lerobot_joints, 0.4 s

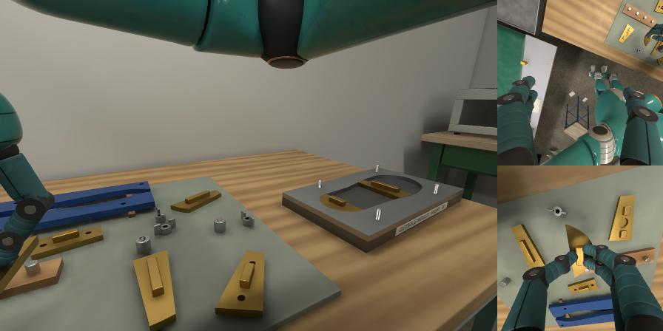R joints 89 37 -65 95 84 -95 12, 458 -36 940, 1 0 -100, 45 89 0, 6, tips 0 -12 145, 12 11 146, -12 11 146. L joints 169 87 -118 93 -48 115 -52, 327 330 1317, 0 0 -100, 0 -100 0, 126, tips 0 75 145, 12 -74 147, -12 -74 147. Torso joints 471. Base. Head -46 16. Camera 173 -67 1069, 67 -69 -28, -72 -70 0
{"right_j1.pos": 88.5, "right_j2.pos": 36.9, "right_j3.pos": -64.7, "right_j4.pos": 95.2, "right_j5.pos": 83.5, "right_j6.pos": -95.3, "right_j7.pos": 12.3, "right_grip.pos": 5, "right_thumb_x.pos": 0.0, "right_thumb_y.pos": -12.1, "right_thumb_z.pos": 144.7, "right_index_x.pos": 11.5, "right_index_y.pos": 11.3, "right_index_z.pos": 145.9, "right_middle_x.pos": -11.5, "right_middle_y.pos": 11.0, "right_middle_z.pos": 146.1, "left_j1.pos": 169.0, "left_j2.pos": 86.9, "left_j3.pos": -118.1, "left_j4.pos": 93.3, "left_j5.pos": -47.8, "left_j6.pos": 115.4, "left_j7.pos": -52.2, "left_grip.pos": 100, "left_thumb_x.pos": 0.0, "left_thumb_y.pos": 75.1, "left_thumb_z.pos": 145.5, "left_index_x.pos": 11.5, "left_index_y.pos": -74.1, "left_index_z.pos": 146.5, "left_middle_x.pos": -11.5, "left_middle_y.pos": -74.1, "left_middle_z.pos": 146.5, "t1.pos": 471.2, "forward.pos": 0.0, "left.pos": 0.0, "turn_left.pos": 0.0, "pan.pos": -45.8, "tilt.pos": 16.1}

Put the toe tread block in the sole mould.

{"right_j1.pos": 81.3, "right_j2.pos": 54.7, "right_j3.pos": -61.1, "right_j4.pos": 110.1, "right_j5.pos": 85.7, "right_j6.pos": -95.0, "right_j7.pos": 33.8, "right_grip.pos": 0, "right_thumb_x.pos": 0.0, "right_thumb_y.pos": 10.9, "right_thumb_z.pos": 132.7, "right_index_x.pos": 11.5, "right_index_y.pos": -6.7, "right_index_z.pos": 137.9, "right_middle_x.pos": -11.5, "right_middle_y.pos": -8.0, "right_middle_z.pos": 137.1, "left_j1.pos": 168.9, "left_j2.pos": 86.9, "left_j3.pos": -118.2, "left_j4.pos": 93.4, "left_j5.pos": -47.8, "left_j6.pos": 115.3, "left_j7.pos": -52.2, "left_grip.pos": 100, "left_thumb_x.pos": 0.0, "left_thumb_y.pos": 75.1, "left_thumb_z.pos": 145.4, "left_index_x.pos": 11.5, "left_index_y.pos": -74.1, "left_index_z.pos": 146.5, "left_middle_x.pos": -11.5, "left_middle_y.pos": -74.1, "left_middle_z.pos": 146.5, "t1.pos": 471.7, "forward.pos": 0.1, "left.pos": 0.0, "turn_left.pos": 0.0, "pan.pos": -45.8, "tilt.pos": 16.0}
